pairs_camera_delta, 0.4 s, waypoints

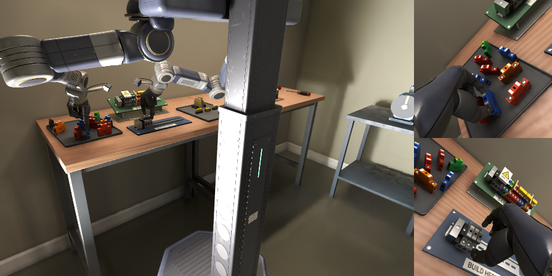R -267 -108 1130, -7 91 41, -65 -35 67, 32, tips 15 14 124, 15 80 125, 6 44 74, -10 40 66, -21 39 60. L -491 -55 1015, -6 91 42, 47 39 -79, 11, tips 15 -28 124, 15 -64 125, 6 -44 72, -10 -40 64, -21 -39 58. Base. Camera 1235, 3 -92 -39

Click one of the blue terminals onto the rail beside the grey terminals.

R: position x=+4 y=-19 z=-3 grip=-1 thumb thumb_x=+0 thumb_y=+0 thumb_z=+0 index index_x=+0 index_y=+0 index_z=+0 middle middle_x=+0 middle_y=+0 middle_z=+0 ring ring_x=+0 ring_y=+0 ring_z=+0 little little_x=+0 little_y=+0 little_z=+0 | L: position x=+1 y=-20 z=-9 grip=-11 thumb thumb_x=+1 thumb_y=-12 thumb_z=-3 index index_x=+2 index_y=+13 index_z=-3 middle middle_x=+0 middle_y=+0 middle_z=-5 ring ring_x=+0 ring_y=+0 ring_z=-4 little little_x=+1 little_y=-1 little_z=-4
